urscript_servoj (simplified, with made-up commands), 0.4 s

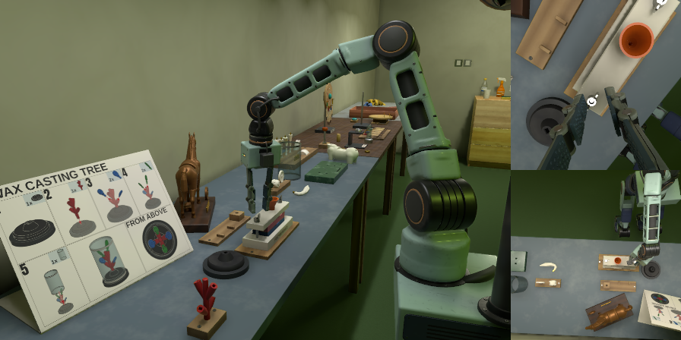R joints 65 27 54 105 150 -57 51, 469 -192 139, 6 -8 -100, -76 -65 0, 30. Torso joints 274. Base. Camera 152 875 554, 28 -92 -27, -96 -29 -1
servoj([1.1289, 0.4674, 0.9449, 1.8342, 2.6205, -1.0016, 0.8911])
rq_move(200)
set_torso([0.274])
set_base([0.000, 0.000, 0.0000])

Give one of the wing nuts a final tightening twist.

servoj([1.1652, 0.6035, 1.0648, 1.7573, 2.5593, -1.1383, 0.4630])
